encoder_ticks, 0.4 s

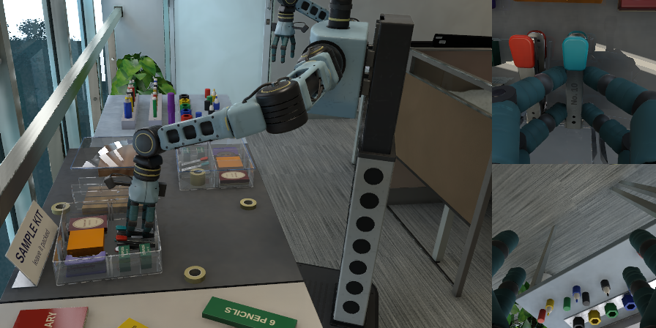R joints 118 107 -89 135 105 -115 -49, 271 -388 1061, 0 0 -100, 17 98 0, 90, tips 19 -53 131, 19 53 131, -19 53 131, -19 -53 131. L joints 62 86 -83 88 -104 62 -53, 430 568 828, 13 19 -97, 50 -86 -10, 9, tips 19 13 130, 19 -12 131, -19 -12 131, -19 13 131. Torso joints 682. Base. Camera -32 1424 1451, 21 -88 -42, -97 -25 4
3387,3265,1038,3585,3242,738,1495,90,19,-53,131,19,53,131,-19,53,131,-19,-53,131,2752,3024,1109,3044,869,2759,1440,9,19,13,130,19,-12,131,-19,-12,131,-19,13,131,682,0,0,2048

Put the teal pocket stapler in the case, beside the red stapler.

3387,3265,1038,3585,3242,738,1495,90,19,-53,131,19,53,131,-19,53,131,-19,-54,131,2752,3025,1109,3045,868,2758,1440,12,19,16,130,19,-14,131,-19,-15,131,-19,15,131,683,0,0,2048
